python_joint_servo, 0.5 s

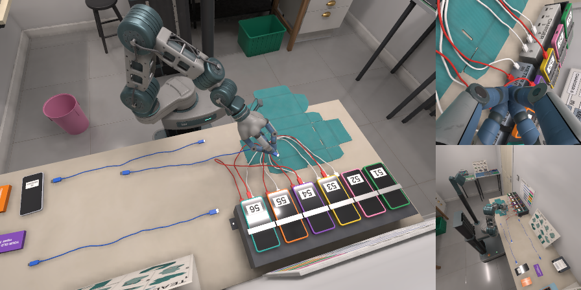R joints 62 -123 8 124 14 0 58, 451 248 955, 56 51 -65, 81 -22 54, 0, tips 0 -8 158, 9 0 158, 0 9 158, -10 0 159. Torso joints 520. Base. Camera 779 -64 1668, -47 17 -86, 29 96 2
arm.servo_j([1.087, -2.149, 0.141, 2.160, 0.245, -0.002, 1.006])
arm.gripper.move(0.000)
arm.move_thumb(0.000, -0.008, 0.158)
arm.move_index(0.009, 0.000, 0.158)
arm.move_middle(0.000, 0.009, 0.158)
arm.move_ring(-0.010, 0.000, 0.159)
torso.move(0.520)
base.move(0.000, 0.000, 0.000)

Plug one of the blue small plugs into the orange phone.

arm.servo_j([0.846, -2.150, 0.189, 2.141, 0.633, 0.133, 1.344])
arm.move_thumb(0.000, 0.023, 0.136)
arm.move_index(-0.034, 0.000, 0.121)
arm.move_middle(0.000, -0.033, 0.122)
arm.move_ring(0.033, 0.000, 0.122)
torso.move(0.519)
